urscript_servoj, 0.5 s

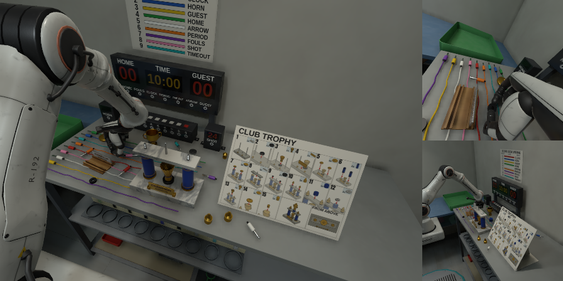R joints -16 42 96 52 42 -102, 618 306 15, -15 9 -98, 50 87 0, 8, tips 25 45 154, 25 85 156, 9 64 89, -15 61 79, -31 59 72. Torso joints 573. Base. Camera 92 -240 634, 77 16 -62, 26 -96 8
servoj([-0.2788, 0.7350, 1.6784, 0.9044, 0.7270, -1.7845])
rq_move(239)
set_thumb([0.025, 0.045, 0.154])
set_index([0.025, 0.085, 0.156])
set_middle([0.009, 0.064, 0.089])
set_ring([-0.015, 0.061, 0.079])
set_little([-0.031, 0.059, 0.072])
set_torso([0.573])
set_base([0.000, 0.000, 0.0000])

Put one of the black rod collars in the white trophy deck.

servoj([-0.2744, 0.5401, 1.7278, 0.7267, 0.7685, -1.5312])
rq_move(255)
set_thumb([0.025, 0.049, 0.153])
set_index([0.025, 0.082, 0.155])
set_middle([0.009, 0.064, 0.093])
set_ring([-0.015, 0.060, 0.082])
set_little([-0.030, 0.058, 0.075])
set_base([0.000, 0.000, -0.0001])
